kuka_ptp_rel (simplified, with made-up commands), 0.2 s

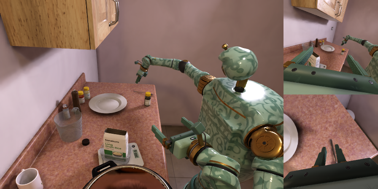R joints 96 90 -92 66 -115 80 -15, 393 -736 108, 31 -18 -93, -51 -86 0, 28. L joints 40 44 4 129 -95 76 -36, 396 164 366, 32 -94 -7, -95 -32 -2, 110. Torso joints 388. Camera 569 606 737, -14 -86 -49, -99 13 5

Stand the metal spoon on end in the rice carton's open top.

R: PTP_REL {A1 -3.54, A2 -8.62, A3 -1.62, A4 -14.85, A5 5.43, A6 0.90, A7 -8.31}
L: PTP_REL {A1 -0.15, A2 0.06, A3 0.27, A4 0.19, A5 0.10, A6 0.03, A7 0.06}
